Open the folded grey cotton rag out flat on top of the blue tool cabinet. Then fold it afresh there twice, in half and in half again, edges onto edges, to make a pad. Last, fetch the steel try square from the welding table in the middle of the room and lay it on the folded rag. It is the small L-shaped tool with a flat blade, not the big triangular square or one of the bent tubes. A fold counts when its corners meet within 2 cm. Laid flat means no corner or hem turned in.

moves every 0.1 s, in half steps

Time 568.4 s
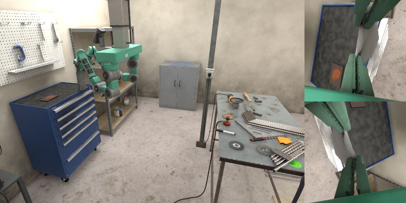C524 R307617726444582493419447526007e405637732 L302619711459582539581553474004e376640648

hold
hold
hold
R463520512498500493500 L465520511497500494500
R427540524496500487500 L430540524496500487500
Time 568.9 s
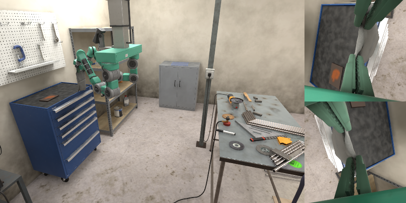C524 R305619726445583492418448526007e403636732 L301622711460583539582552474004e374640649

R404548533494500483500 L406550532494500483500
R407546533494500483500e437464520 L406546532494500483500
R412550531496500487500e441466518 L409550529496500487500
R409552532497500492500e445470517 L409550532498500493500
R407552530499500496500e447474515 L409552532499500496500
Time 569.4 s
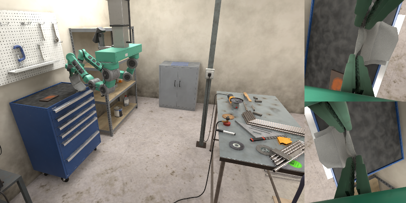C524 R284631733456589489413460528007e388628736 L279633718470589535587540472004e360632654

R406548532499500499500e448468517 L409548532500500497500
R406550532499500499500 L406550532500500497500
R409550532499500499500 L407550530500500497500
R413548530499502499500 L413548530
R420546528499502499500 L420546528501500499500
